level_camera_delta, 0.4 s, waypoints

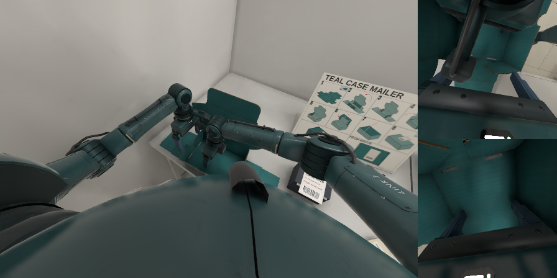R 17 602 347, -6 100 3, 53 0 85, 100. L -81 526 379, 6 99 -14, -53 -9 -84, 110. Base. Head 11 54. Camera 1378, 0 81 59, 100 0 0

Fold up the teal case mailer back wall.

R501511499499500501501 L502511505505500497459 B500500500
